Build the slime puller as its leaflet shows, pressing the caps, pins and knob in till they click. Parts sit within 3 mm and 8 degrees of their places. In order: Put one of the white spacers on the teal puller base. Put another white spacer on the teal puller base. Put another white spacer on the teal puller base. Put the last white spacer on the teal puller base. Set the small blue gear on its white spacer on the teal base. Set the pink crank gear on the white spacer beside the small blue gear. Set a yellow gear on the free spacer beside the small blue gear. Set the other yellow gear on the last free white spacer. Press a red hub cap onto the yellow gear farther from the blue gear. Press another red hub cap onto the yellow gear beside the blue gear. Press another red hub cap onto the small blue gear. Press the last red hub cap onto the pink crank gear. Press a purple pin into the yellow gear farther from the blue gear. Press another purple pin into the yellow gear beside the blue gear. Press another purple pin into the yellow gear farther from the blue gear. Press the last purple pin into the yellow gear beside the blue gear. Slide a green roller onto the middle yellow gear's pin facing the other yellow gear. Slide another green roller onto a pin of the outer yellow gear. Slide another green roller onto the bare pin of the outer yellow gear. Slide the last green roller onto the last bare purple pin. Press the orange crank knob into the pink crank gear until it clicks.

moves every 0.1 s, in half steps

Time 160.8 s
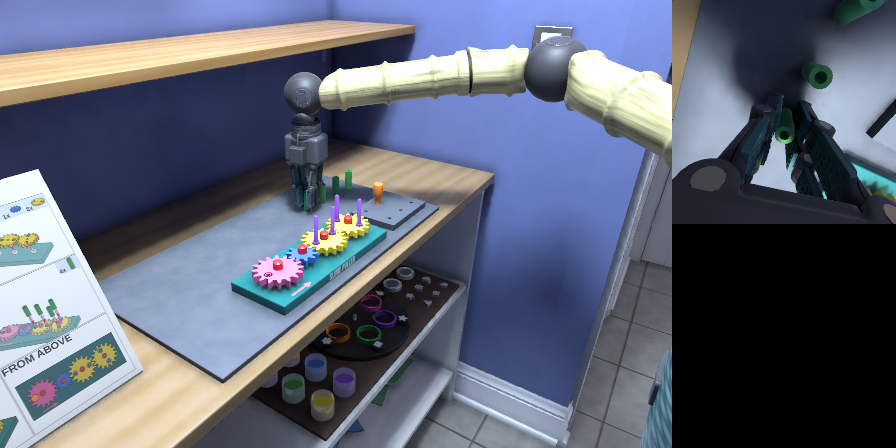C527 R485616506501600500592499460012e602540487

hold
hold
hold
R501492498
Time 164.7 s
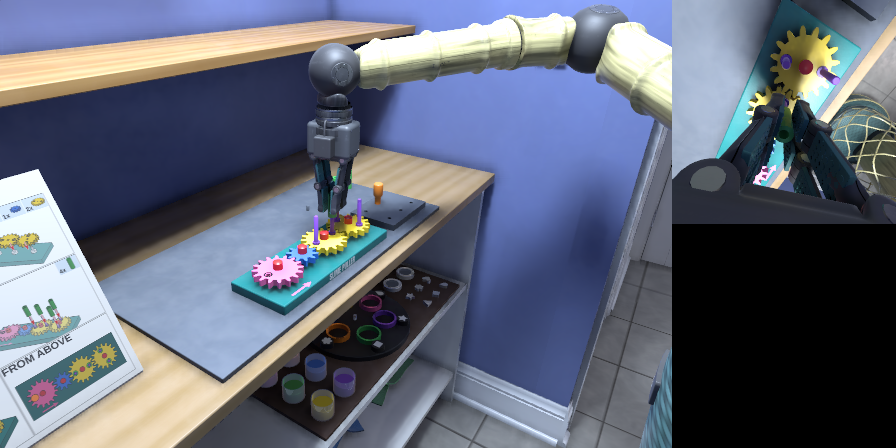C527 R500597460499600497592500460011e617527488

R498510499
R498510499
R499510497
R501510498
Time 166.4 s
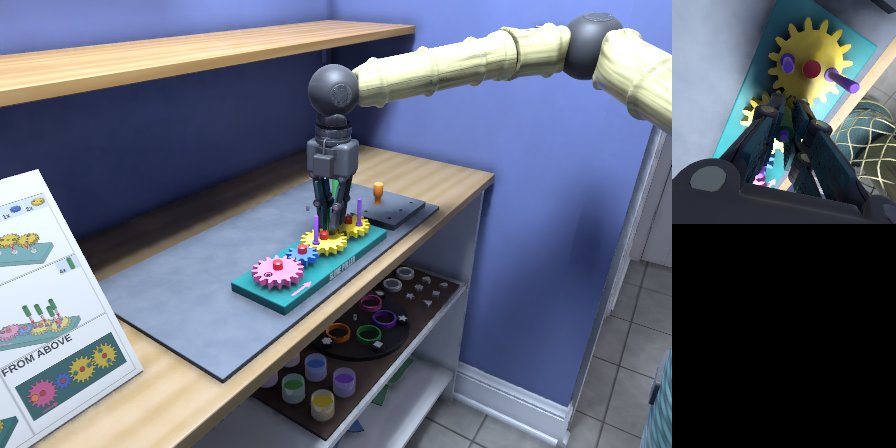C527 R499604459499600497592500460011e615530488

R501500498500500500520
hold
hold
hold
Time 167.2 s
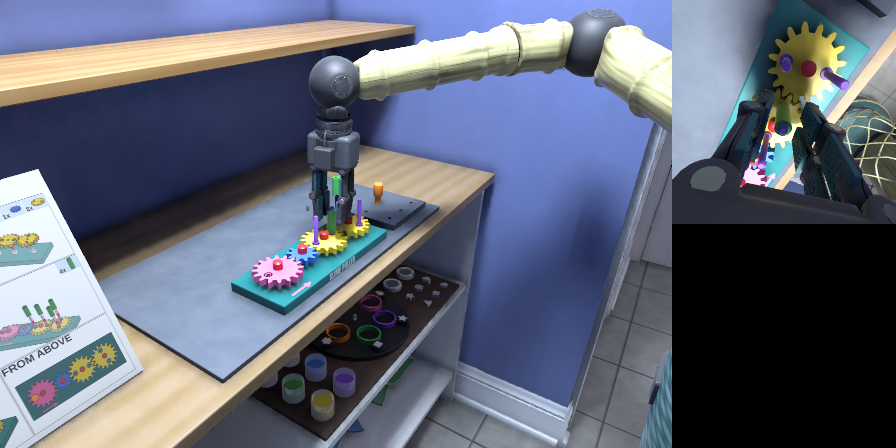C527 R500600460499600497592500460031e616528488

R511434541e522486500
R510442563
R502470579501500498500
R490510585
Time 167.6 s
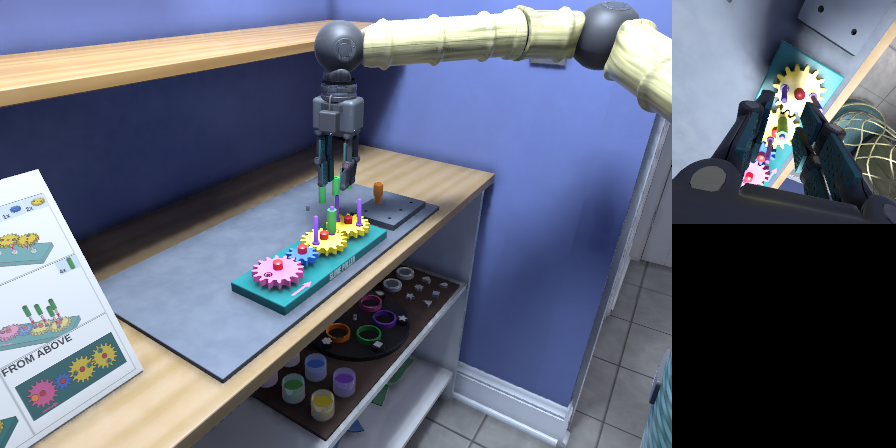C527 R501588473499600497592500460031e621526488

R481540584
R476556581504500498500
R475562575
R473564571
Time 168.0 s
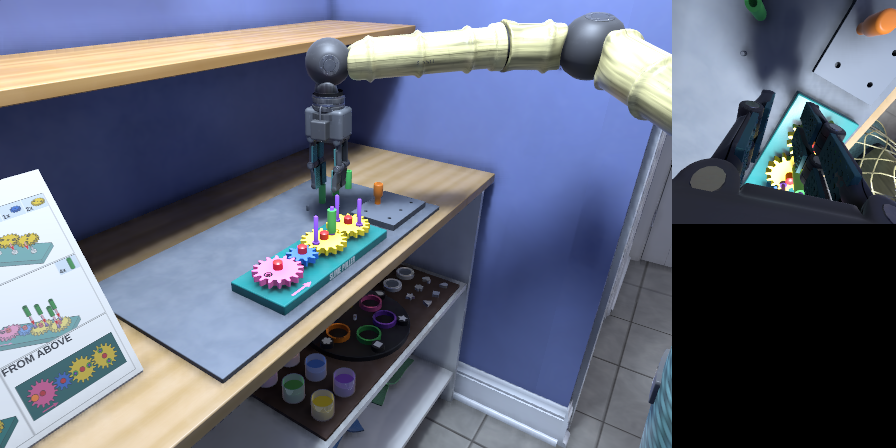C527 R497599491501600498592498460031e616531488

R472562568504500501500
R473556564
R475542551
R478526536
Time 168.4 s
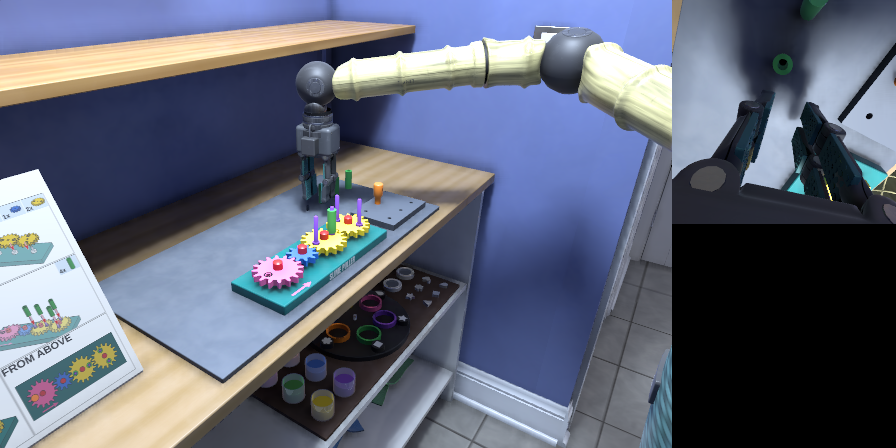C527 R492610504501600499592499460031e608537488

R484512520
R493504507
hold
hold
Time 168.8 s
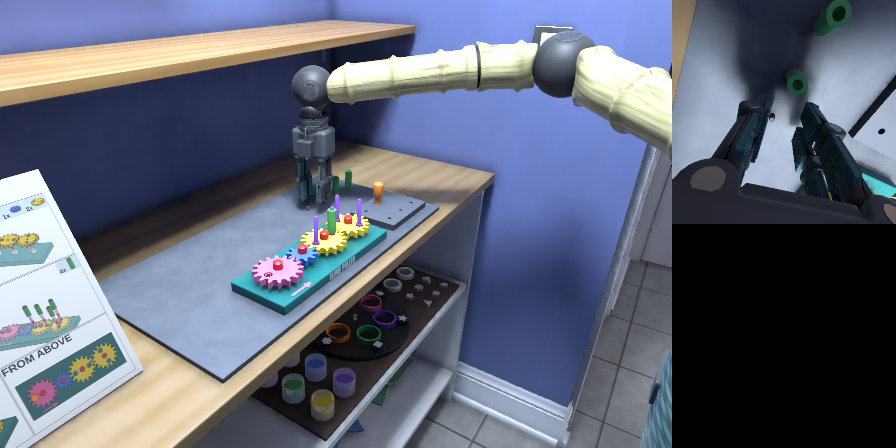C527 R489613508501600500592499460031e606538487

hold
R506504516
R513510531
R517512536
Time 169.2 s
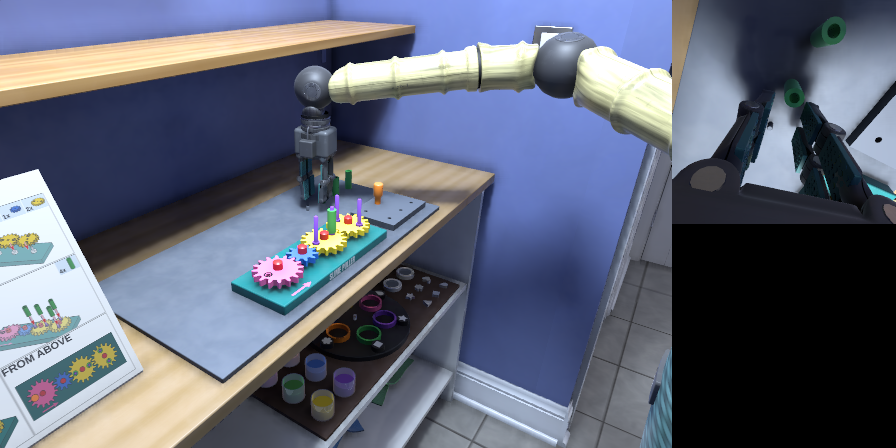C527 R491614511501600500592499460031e607539488

R515510532
R510506524
R507504515
R503502507
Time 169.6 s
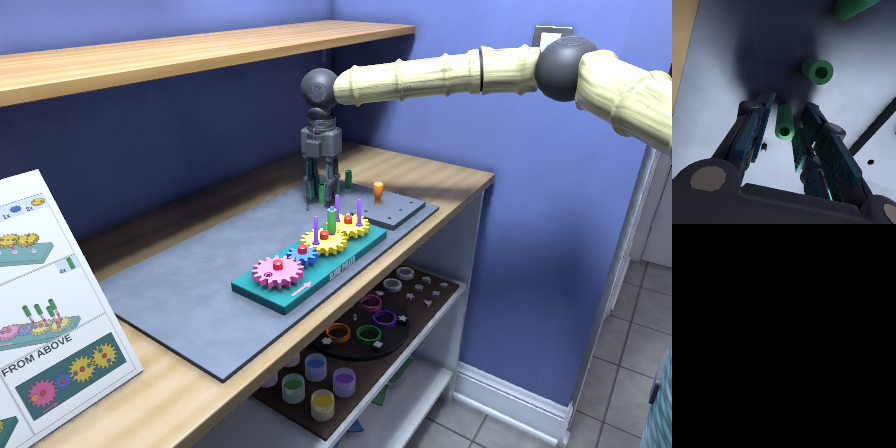C527 R493616517501600500592499460031e608540488

hold
hold
hold
hold
R501498498500500500469
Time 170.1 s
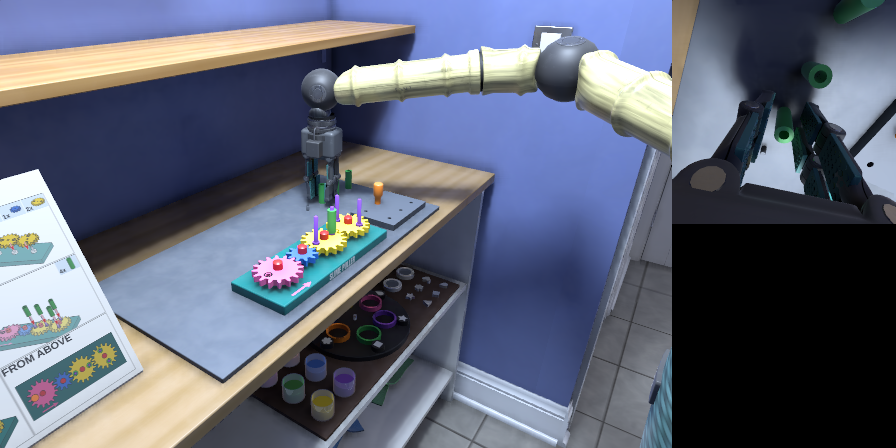C527 R493616517501600500592499460031e608541488

hold
hold
hold
R498496499
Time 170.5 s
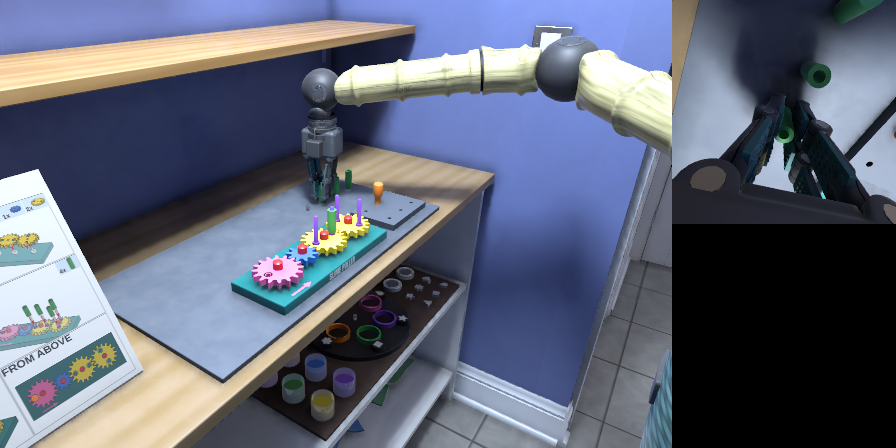C527 R493616517501600500592499460011e608540488

R498486499
R498476499e503498499
R498476499
R502484494501504498500
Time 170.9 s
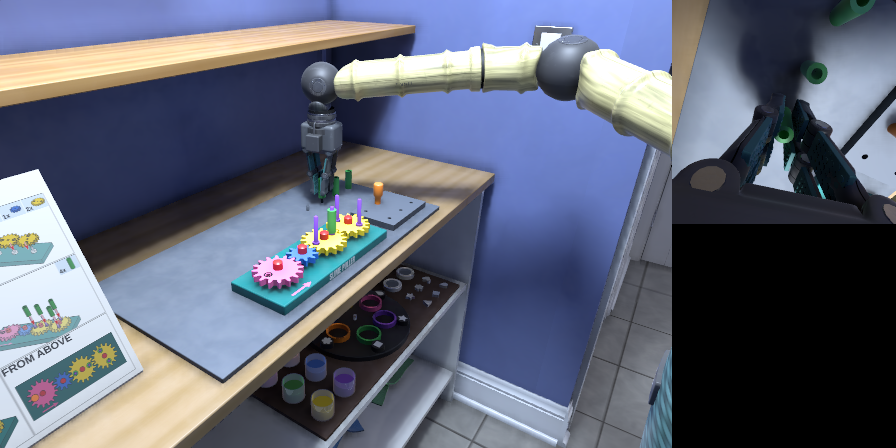C527 R493612517501600500592499460011e608540488

R509488465501522498500
R518488435500542500500
R522482423500556500500
R519476423498566499500
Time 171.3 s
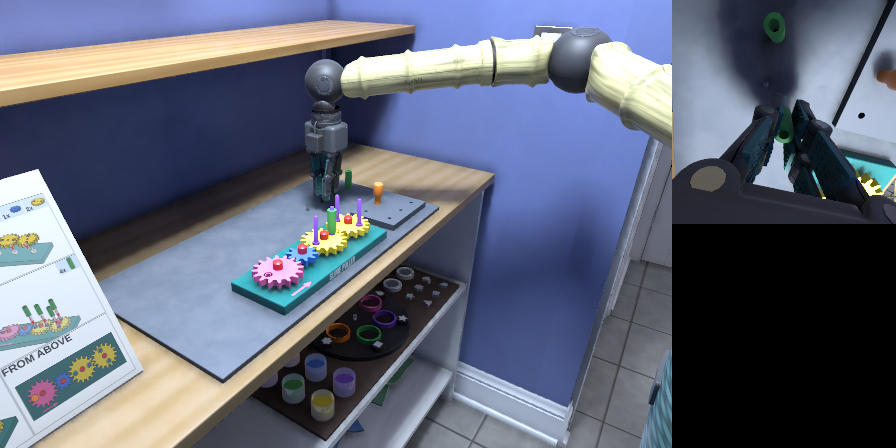C527 R496609506501600501577500436011e614536489

R515472428498570499500
R514466434498570499500
R511456437498570499500e512474496
R507446440498570499500
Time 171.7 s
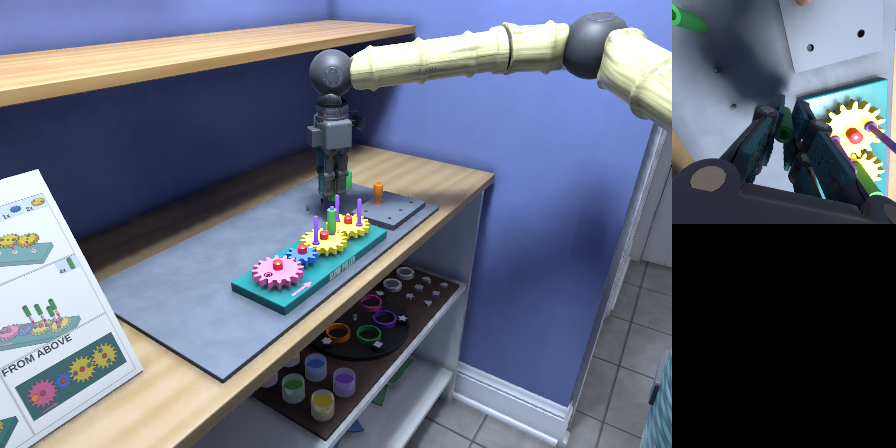C527 R499602491501600501534500406011e618529488

R506440439498562499500
R507440437500548500500
R506460441500528500500
R506484448
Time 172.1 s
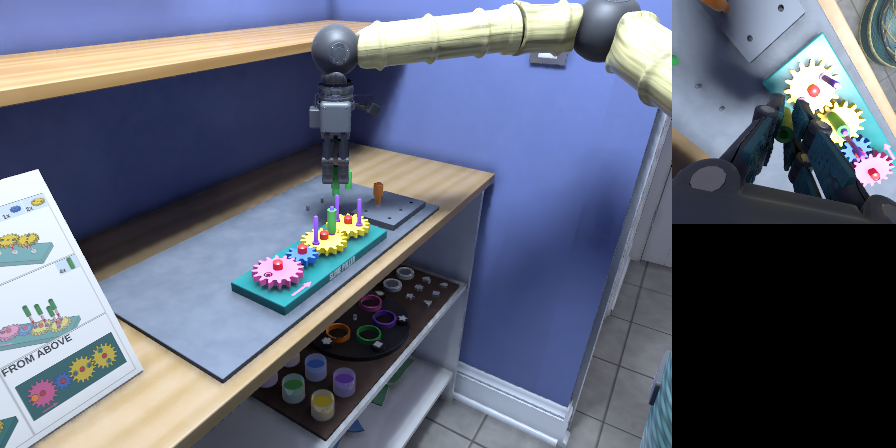C527 R501590478501600501498501400011e620522487

R505500465
R504502481
R501500491
hold
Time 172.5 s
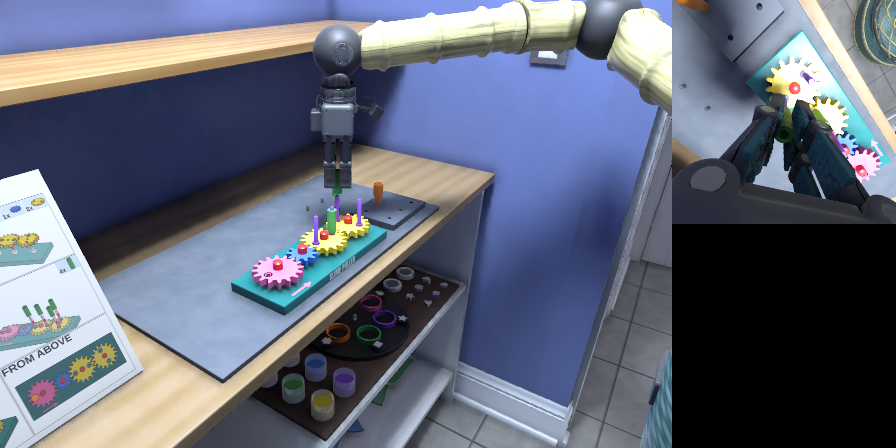C527 R502590473501600500498500400011e620521486

hold
hold
R498502499
R498504499
R498506499
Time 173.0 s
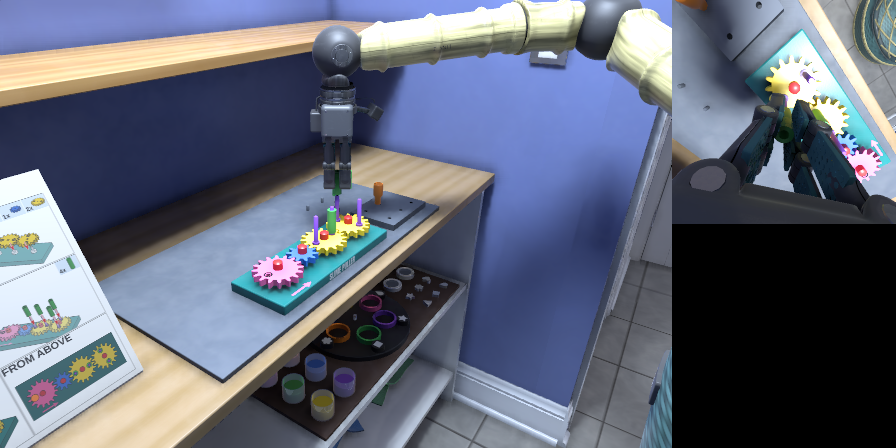C527 R502591473501600500498500400011e620521486

R498508499
R498510499
R500510500
R500512500
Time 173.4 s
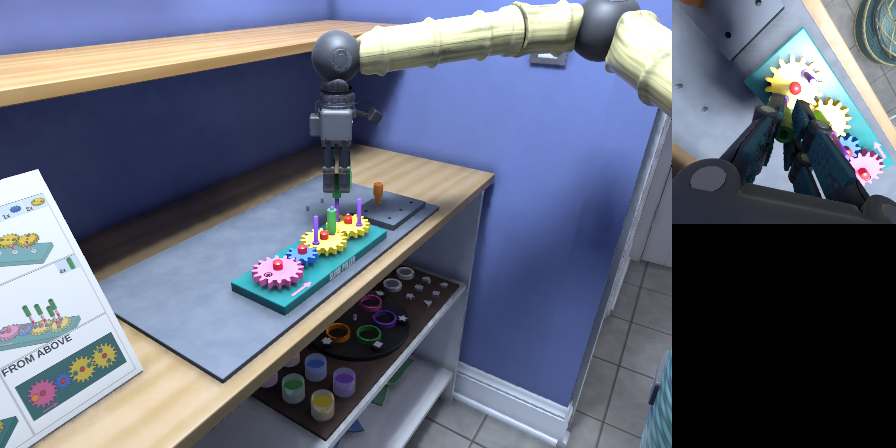C527 R501593473501600500498500400011e619522487

R501512498
R499510497
R498510499
R500510500
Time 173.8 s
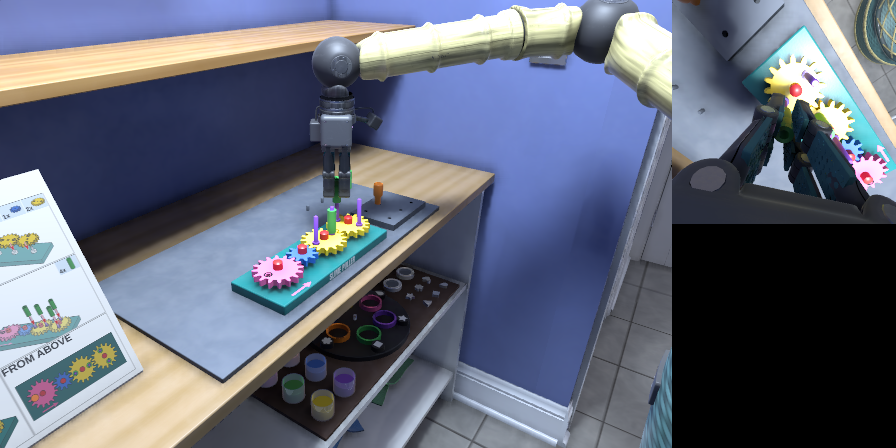C527 R501595473501600500498500400011e619523487

R500510500
R500510500
R499510497
R499510497
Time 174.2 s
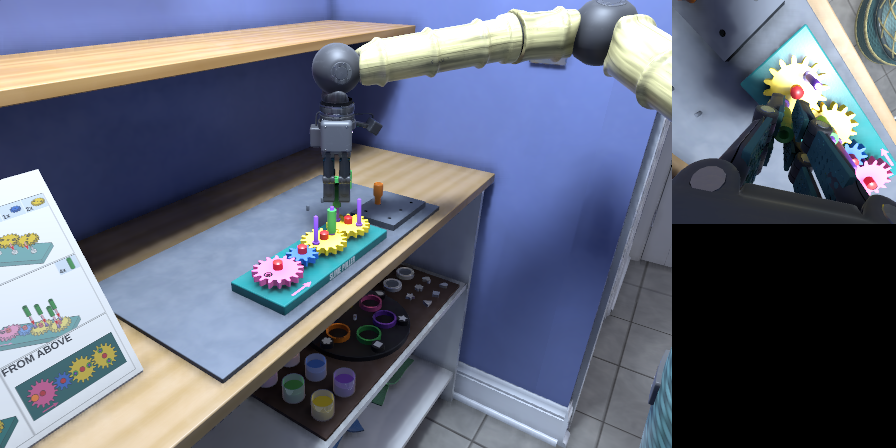C527 R502598473501600500498500400011e619524487

R500508500
R500508500
R500510500
R498512499
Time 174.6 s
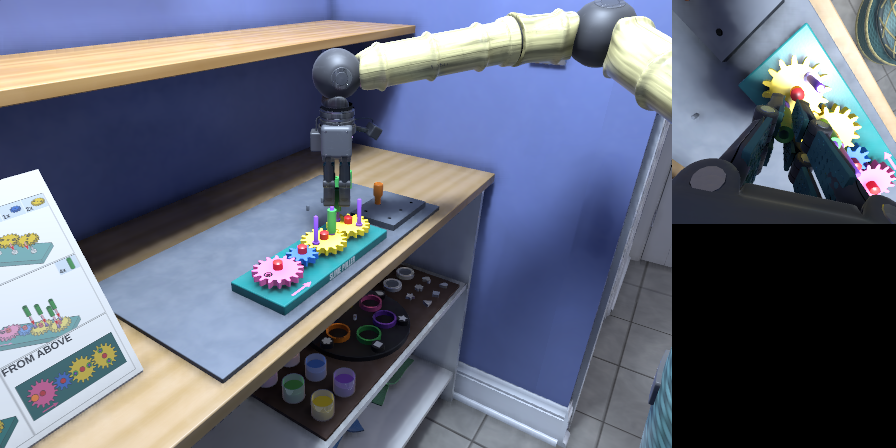C527 R502600473501600500498500400011e619525487

R498510499
R500510500
R500510500
R501510498e501512503
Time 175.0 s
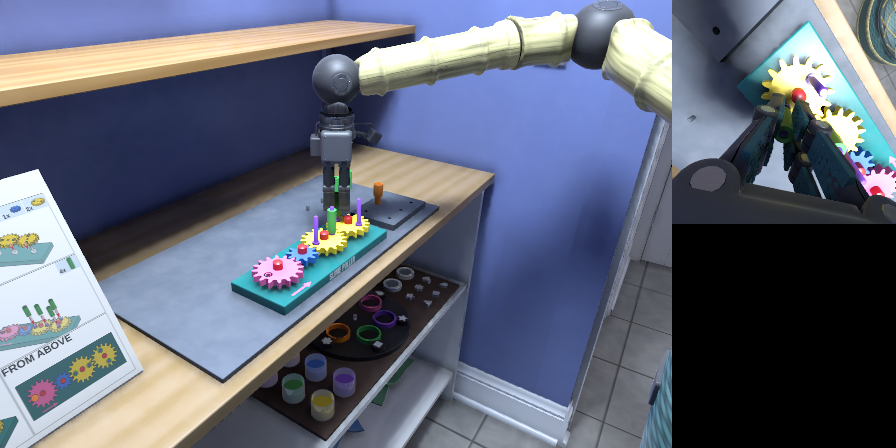C527 R502602473501600500498500400011e618526487

R499510497
R498508499
R500506500
R500504500
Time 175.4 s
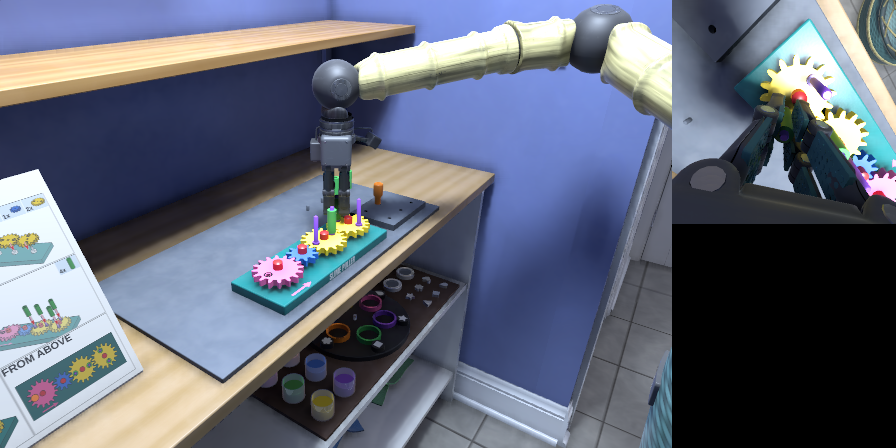C527 R502605473501600500498500400011e618527488

hold
hold
R498500499500500500520
hold
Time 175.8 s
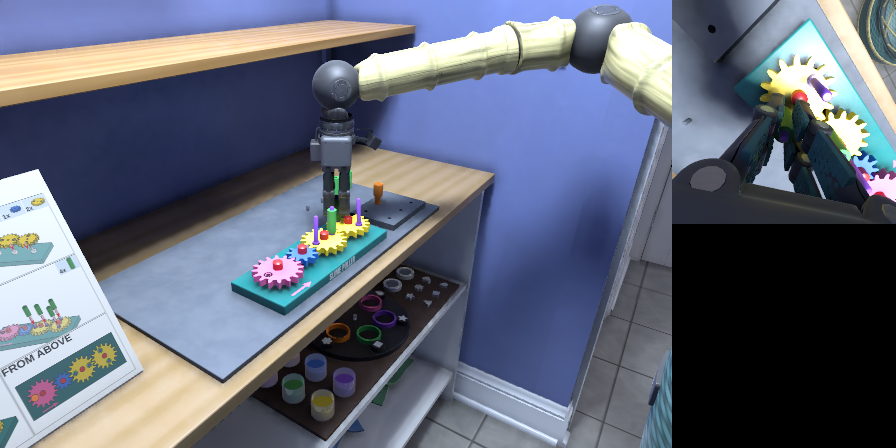C527 R501605473501600500498500400017e618527488

hold
hold
R501490498
R501476498
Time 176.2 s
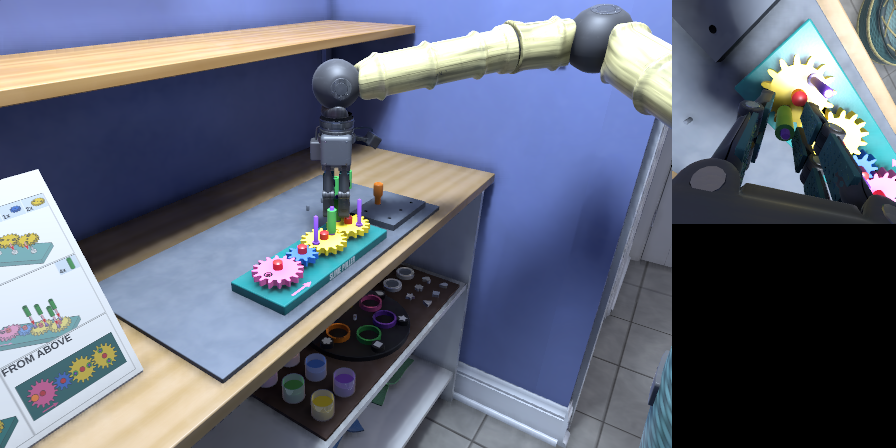C527 R501604473501600500498500400031e618527488

R504458498500494500500
R511438498500484500500
R512444518500474500500
R510472553500462500500
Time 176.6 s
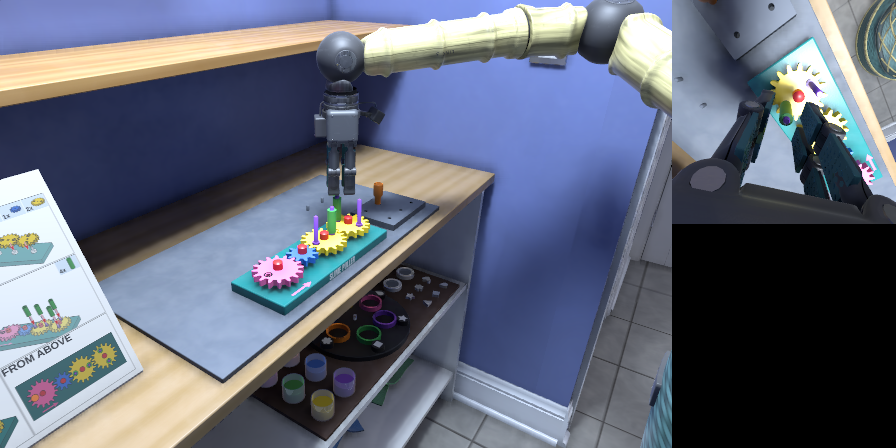C527 R503592476501600500513500401031e621523487

R502506579500454500500
R494532586500450500500
R489542583500446500500
R487548579503446499500
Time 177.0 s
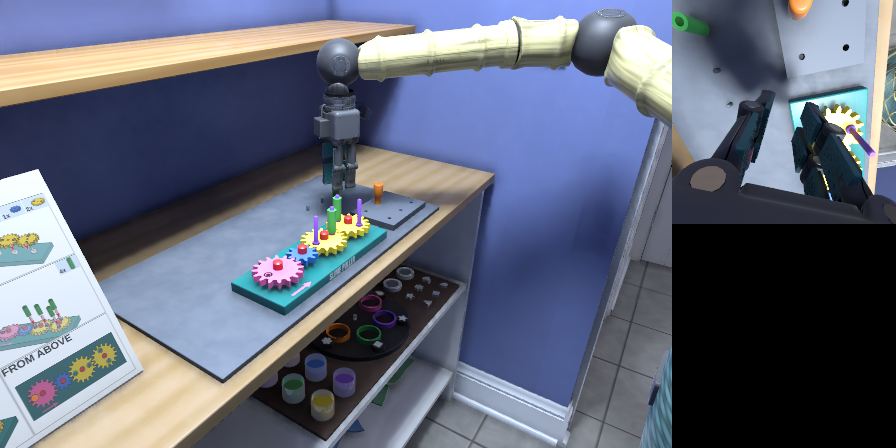C527 R502599495501600499550499414031e621529489

R486548580502448501500
R483548581502450501500
R480544579502456501500
R477536569502466501500
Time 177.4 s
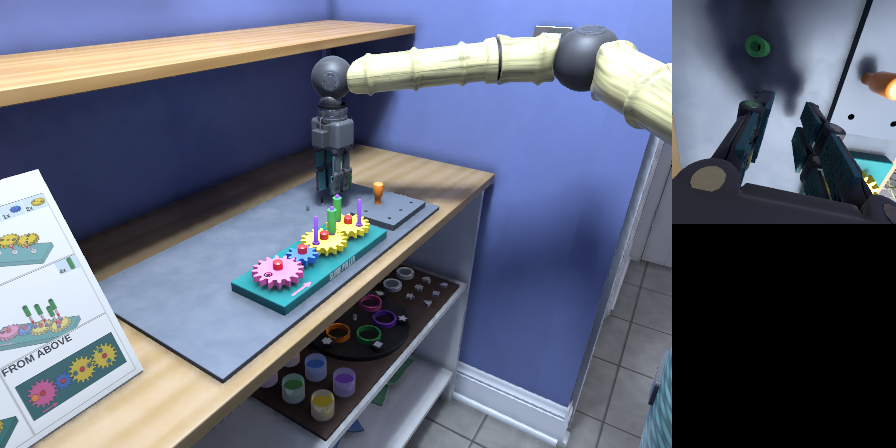C527 R499610512501600499577498436031e616536489

R477526555502478501500
R480516540503488499500
R486508524
hold
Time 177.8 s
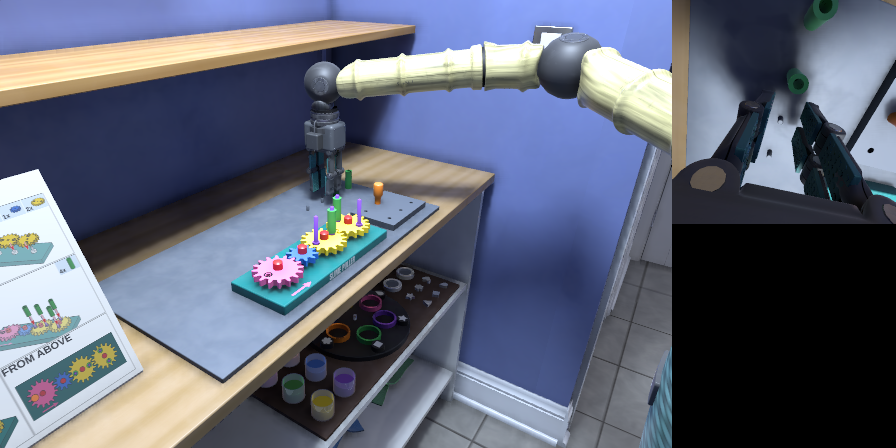C527 R495613520502600500582498443031e609539488

R500500500502500501500
hold
hold
R510504514
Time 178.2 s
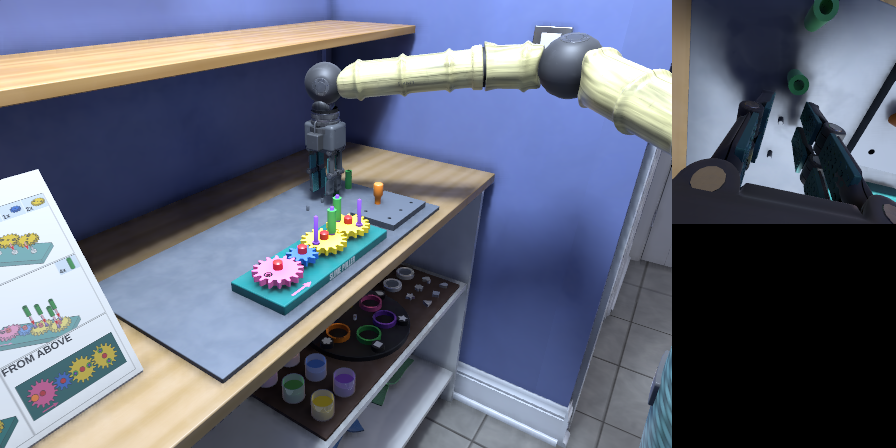C527 R495613520501600500582499443031e609539488

R521508529
R523510533
R520510528
R515508520
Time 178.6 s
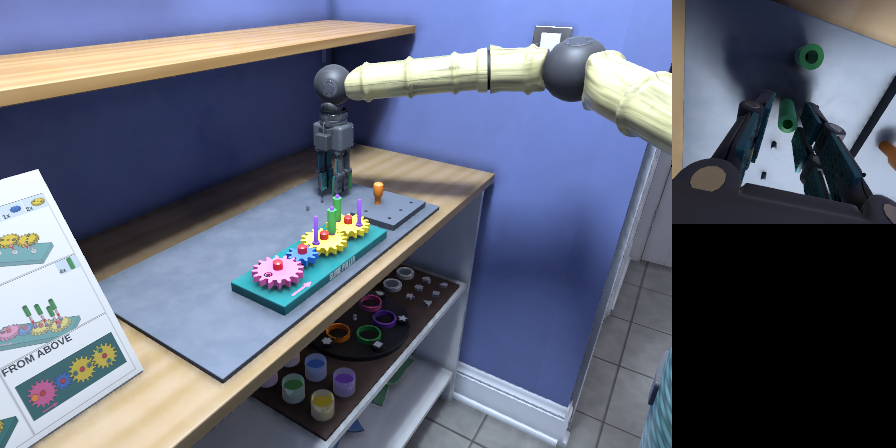C527 R500615527501600500582499443031e612541489

R510504514
R505500506
hold
hold
hold
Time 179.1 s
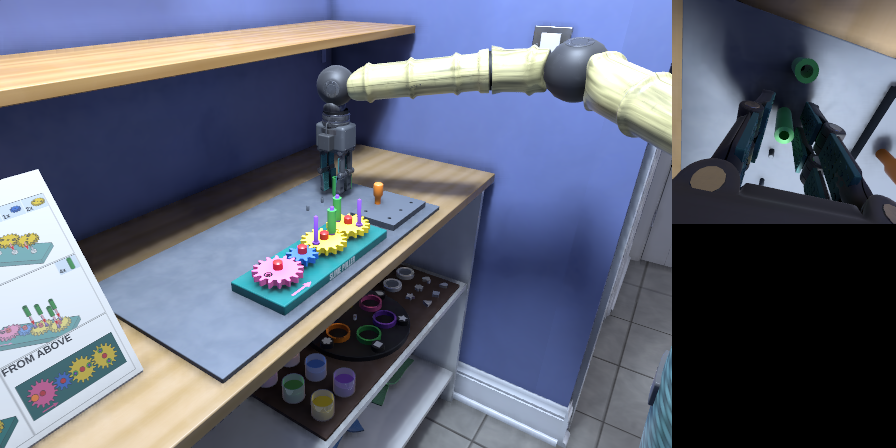C527 R501616529501600500582499443031e613541489

hold
R498500499502500501469
hold
hold
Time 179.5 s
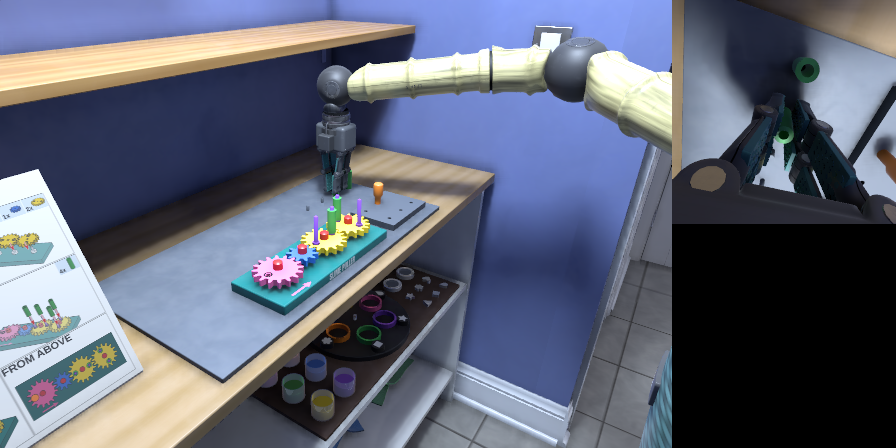C527 R501616529501600501582500443012e613541490

hold
R500490500
R500478500
R499474497e502498501
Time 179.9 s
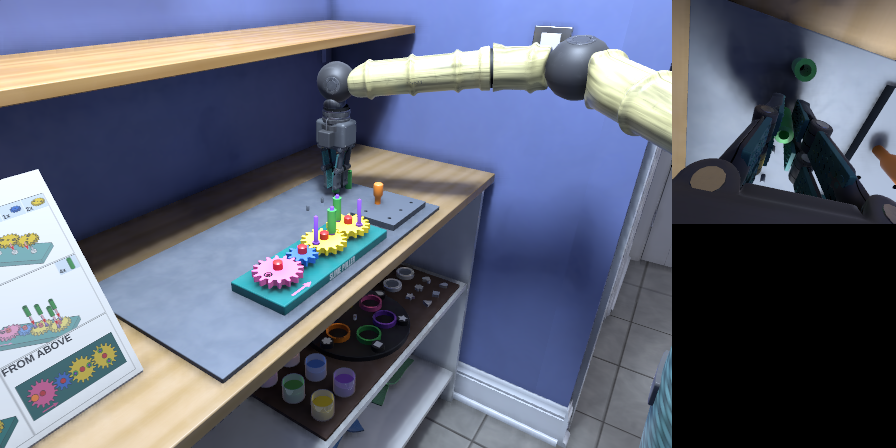C527 R501613529501600501582500443012e613540489

R499480497500500500500
R505488482500498500500
R515488450500492500500
R523480421498478499500
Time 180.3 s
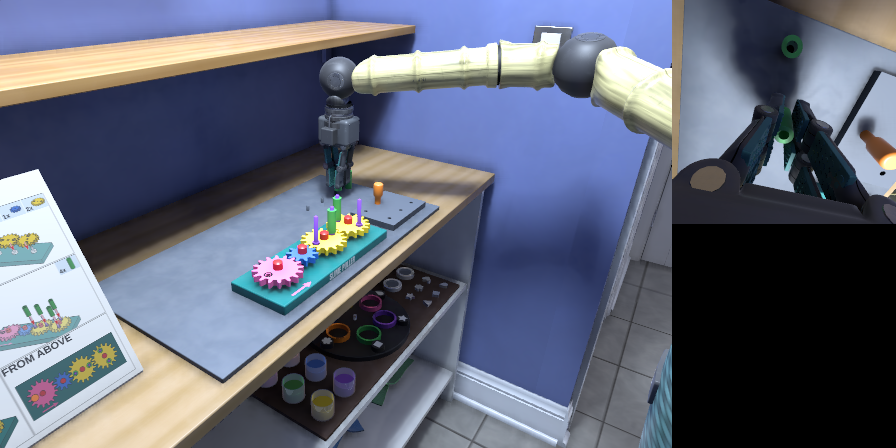C527 R502611524501600501584500445012e617539490

R525470408498456499500
R519464409498442499500
R514462415498434499500
R513460421497432498500
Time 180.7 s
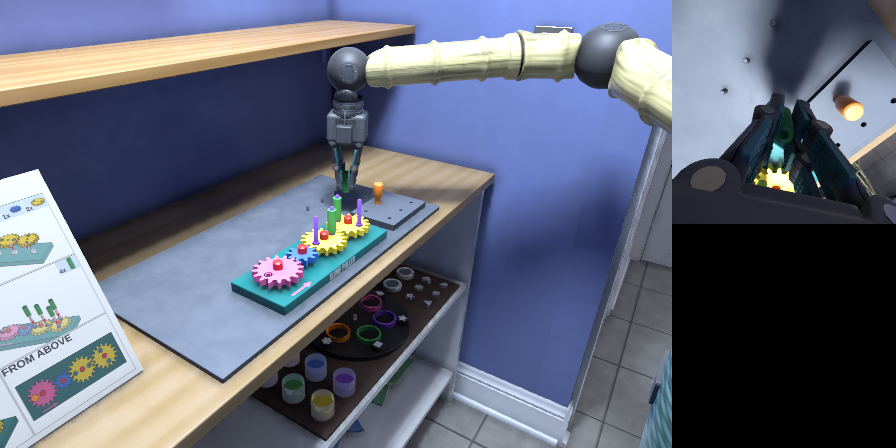C527 R507602503500600501599500489012e625535491

R513462424497432498500
R512462423498430499500
R510462422498430499500
R511464420498434499500e506494499
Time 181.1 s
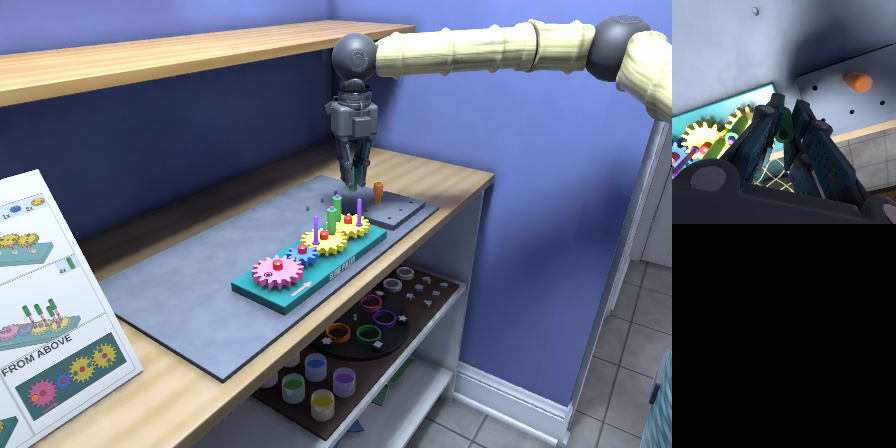C527 R510594486501600500592499539012e629531490

R511468417498438499500
R509476424498450499500
R507488437498464499500
R504496452498478499500
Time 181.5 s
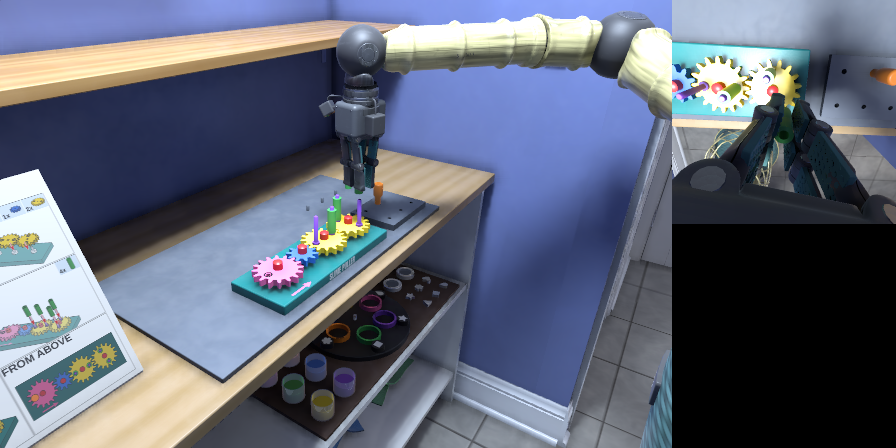C527 R512590471501600500574499567012e630530490

R502500470498490499500
R500502486
R499502494
R499500497
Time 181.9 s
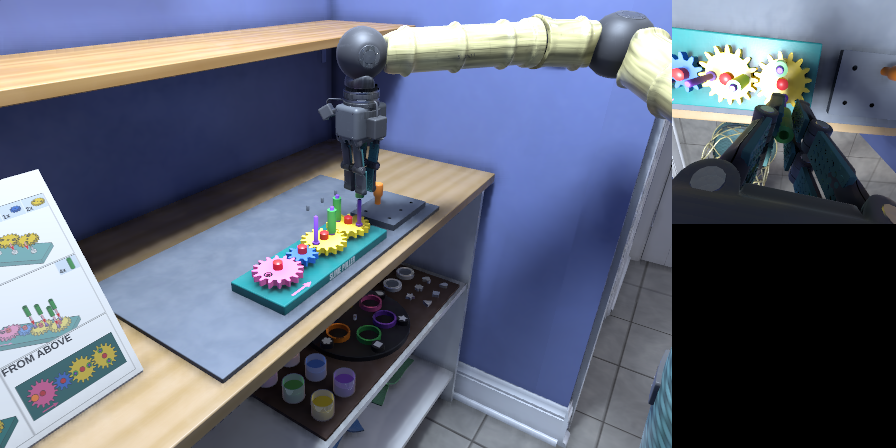C527 R512590468502600500572499569012e629530490

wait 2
R500500500
R500502500
R501506498
R499510497
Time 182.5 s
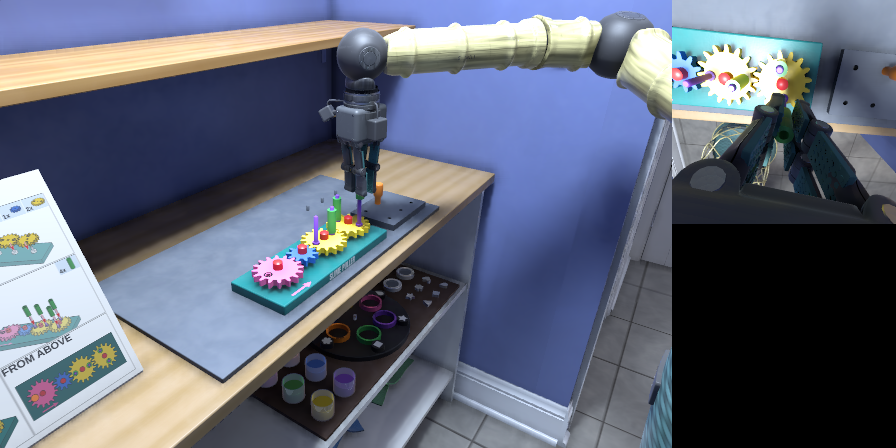C527 R513591468502600500572499569012e630530490

R498510499
R500510500
R501510498
R501510498
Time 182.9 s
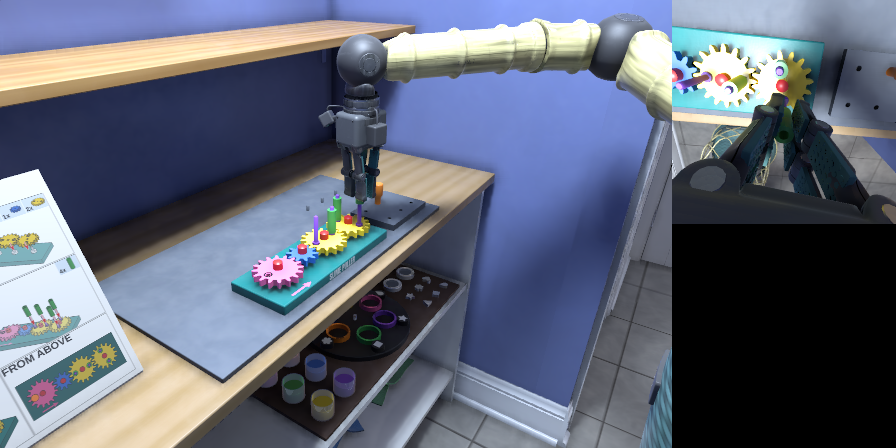C527 R513594468502600500572499569012e629531490

R500510500
R498510499
R499510497
R501510498
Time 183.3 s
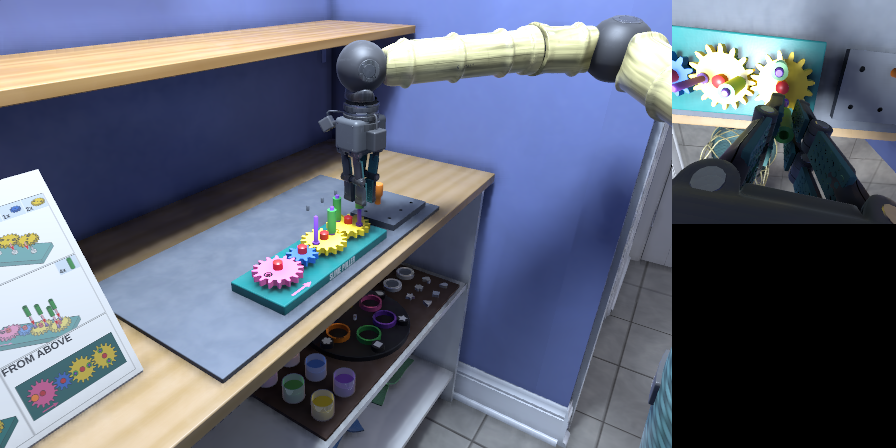C527 R512596468502600500572499569012e629532490

R501510498
R500510500
R500510500
R500510500
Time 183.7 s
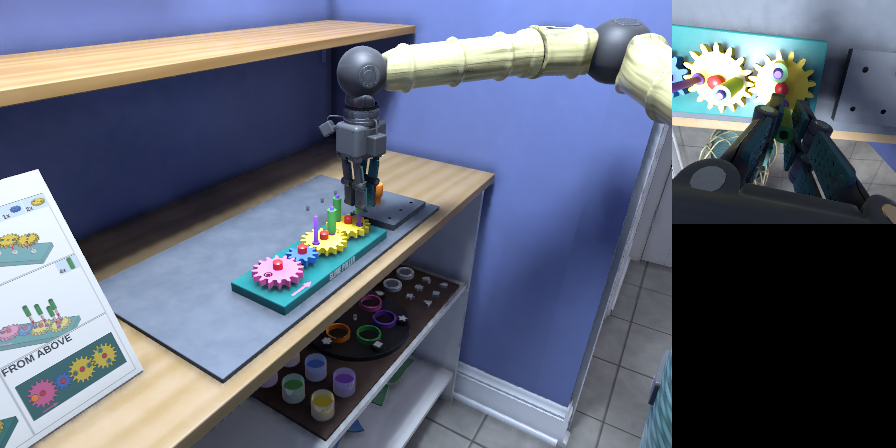C527 R513598468502600499572499569012e629533490

R501510498
R499510497
R498510499
R500510500
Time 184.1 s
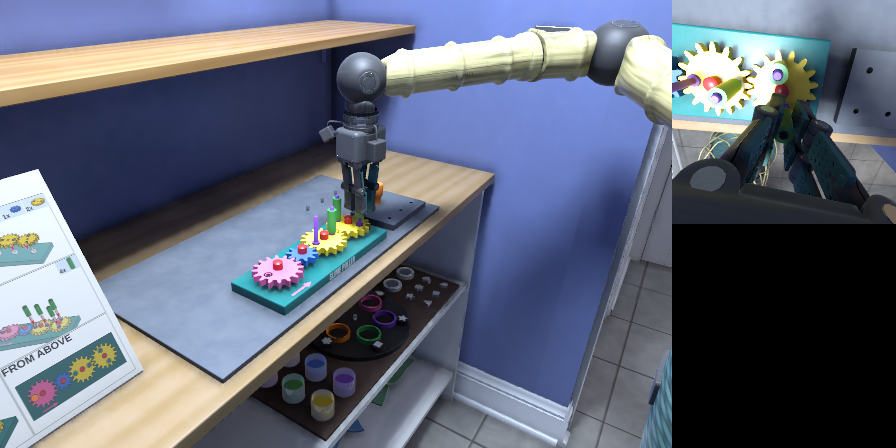C527 R513601468502600500572499569012e629533491

R500510500
R501510498
R499510497
R498510499
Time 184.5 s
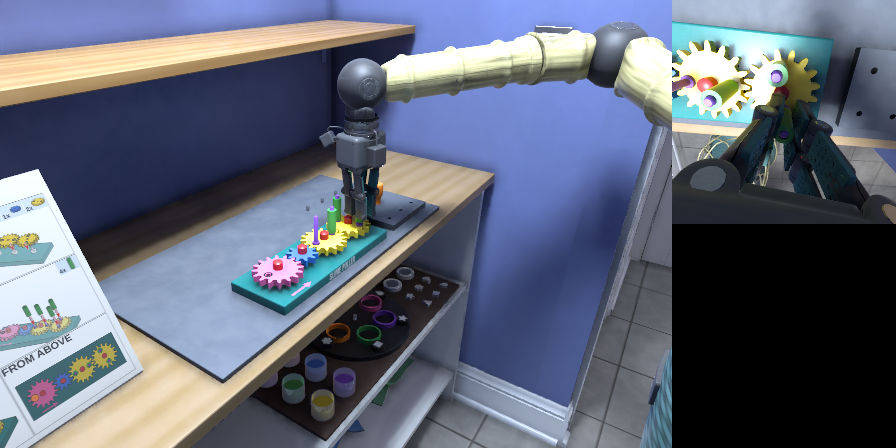C527 R513603468502600500572499569012e629534491

R500508500
R500506500
hold
hold
hold
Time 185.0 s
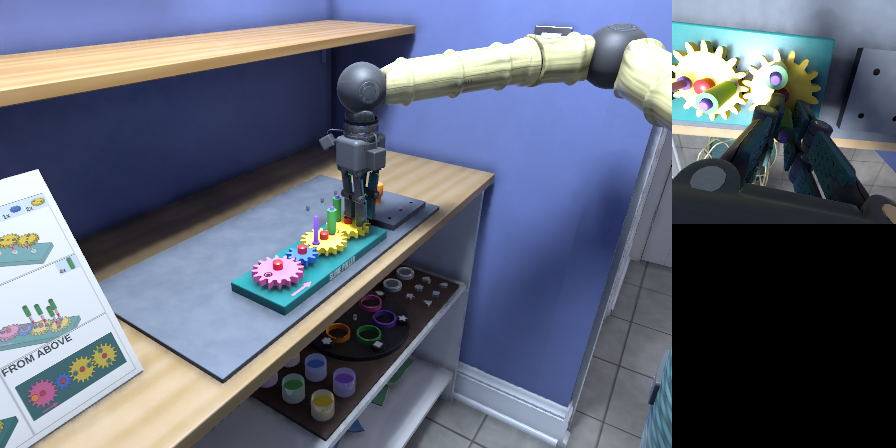C527 R513605468502600500572499569012e629535491

R501500498501500498520
hold
R498500499500500500500
hold
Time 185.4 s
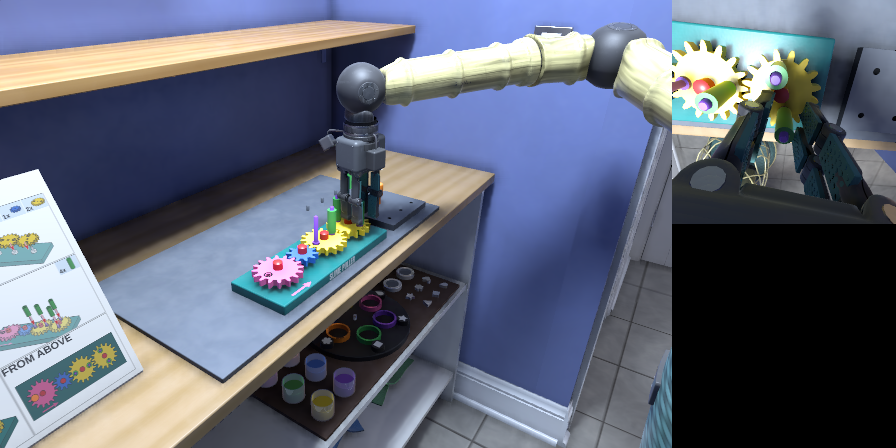C527 R513605468502600500572499569032e629535491

R501492498
R501476498e503498499
R500454500500504500500
R498436503500512500500
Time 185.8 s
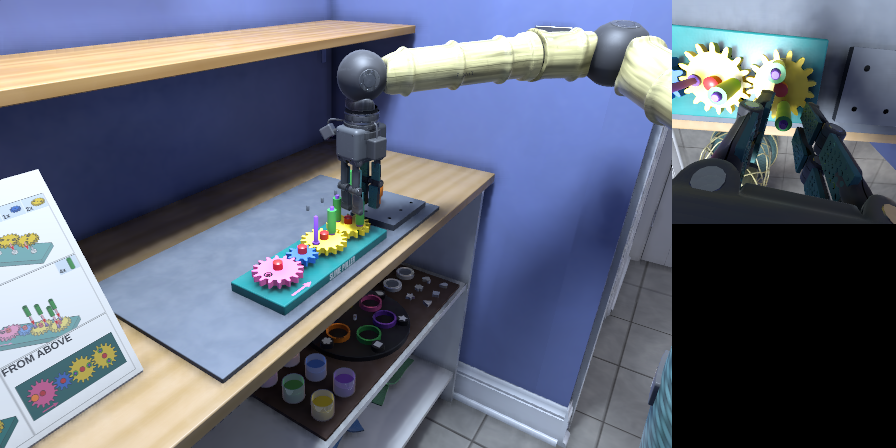C527 R513598469502600500574499567032e629534491

R493440524500522500500
R490466556500530500500
R489494583500536500500
R491518591502540501500
